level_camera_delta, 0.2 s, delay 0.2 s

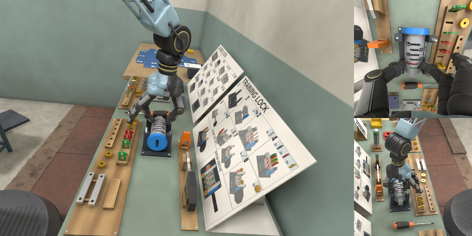R -11 394 592, -4 100 -1, -100 -4 -2, 35, tips 0 -31 176, 30 101 173, 0 28 178, -30 106 171. Camera 487, 7 54 84, 99 -12 0

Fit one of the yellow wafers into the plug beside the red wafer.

R499485501500500500503t500498500i500522485m500503500r500518486
